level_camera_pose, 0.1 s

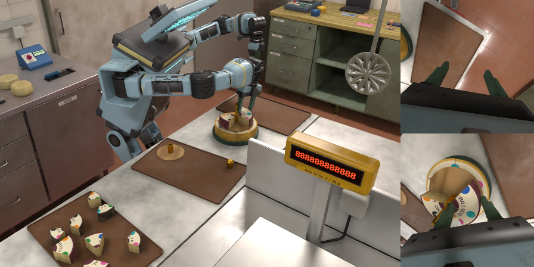R 201 884 1587, -17 98 -12, 81 21 55, 62. L 277 791 1911, 0 100 0, 41 0 91, 81. Base. Camera 1003, 0 54 84, 100 1 0
R550721647483598488581521555062 L569698728500600500541500591081 B500500500

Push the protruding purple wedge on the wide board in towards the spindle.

R551721647483598488581521555062
